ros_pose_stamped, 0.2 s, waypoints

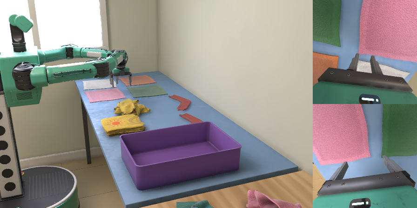R 663 75 93, -1 0 -100, 100 -1 -1, 110. L 654 290 55, 0 -1 -100, -100 -1 0, 35. Base. Camera 187 -2062 740, 30 89 -34, 94 -33 -2
right_pose: {position: {x: 0.6629, y: 0.0755, z: 0.0925}, orientation: {x: -0.710, y: -0.705, z: 0.003, w: 0.001}}
right_gripper: {position: 0.1100}
left_pose: {position: {x: 0.6545, y: 0.2902, z: 0.0545}, orientation: {x: 0.710, y: -0.704, z: 0.000, w: 0.004}}
left_gripper: {position: 0.0352}
base: {forward: 0.0000, left: 0.0000, turn_left: 0.000}

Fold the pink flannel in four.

right_pose: {position: {x: 0.6626, y: 0.0727, z: 0.0825}, orientation: {x: -0.710, y: -0.705, z: 0.003, w: 0.001}}
right_gripper: {position: 0.0700}
left_pose: {position: {x: 0.6552, y: 0.2892, z: 0.0492}, orientation: {x: 0.710, y: -0.704, z: 0.000, w: 0.003}}
base: {forward: 0.0001, left: 0.0002, turn_left: 0.000}
